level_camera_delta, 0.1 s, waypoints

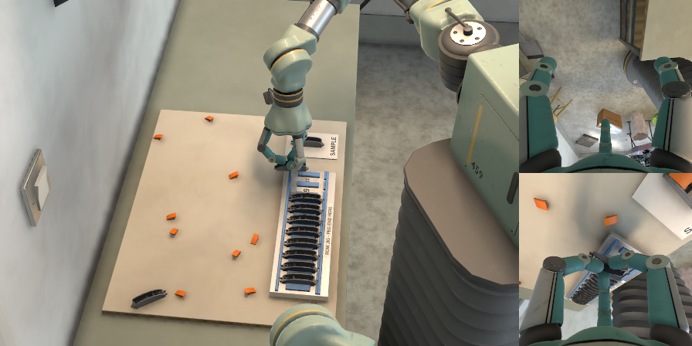R 50 1224 1234, 2 98 -21, 100 -3 -7, 12, tips 0 -12 130, 14 5 133, -14 6 133. L 49 1007 498, 0 100 0, -31 0 95, 142, tips 0 82 147, 71 -41 147, -71 -41 147. Base. Camera 2113, -1 71 70, 100 1 0

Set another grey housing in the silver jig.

R533516466496503499488t500500500i494499497m506499497 L500500500500500500500 B501500500
